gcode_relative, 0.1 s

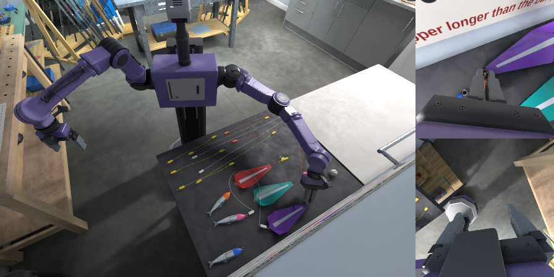R 487 -469 274, 0 0 -100, 0 -100 0, 94. L 675 563 24, 59 -10 -80, -16 -99 0, 11. Base. Camera 955 64 934, -59 4 -81, 6 100 1

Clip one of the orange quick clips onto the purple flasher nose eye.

T2 G91 G1 X0.0 Y-0.1 Z-4.3 A0.0 B0.0 C0.0 S0.0
